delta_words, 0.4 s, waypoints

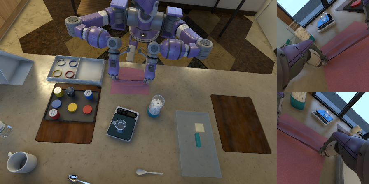R -72 825 576, 0 100 0, -8 0 -100, 0, tips 15 45 125, 24 47 125, 6 45 124, -10 41 57. L 124 825 562, 0 100 0, 7 0 100, 0, tips 16 -38 126, 25 -48 125, 7 -47 126, -10 -42 57. Base. Camera 1697, 8 86 50, 100 -9 0

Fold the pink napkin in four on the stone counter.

R right 2 up 14 ccw 1t502516491i497494496m499496496r500502499 L left 2 up 14 tipaway 0 open 1t504460479i492517491m497517489r500498499 B500500500
